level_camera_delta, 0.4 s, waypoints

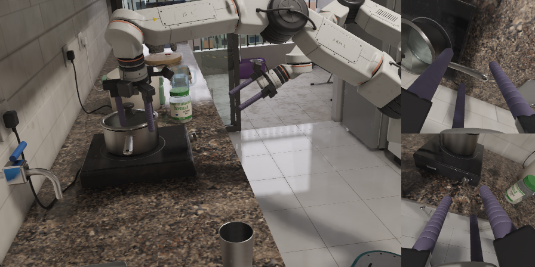R 96 454 1309, -87 48 -12, -49 -79 37, 64. L -184 375 989, -1 98 19, 60 16 -79, 80. Camera 595, -3 39 92, 100 7 0

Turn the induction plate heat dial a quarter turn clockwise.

R426549469520509514495 L503499496499500499500
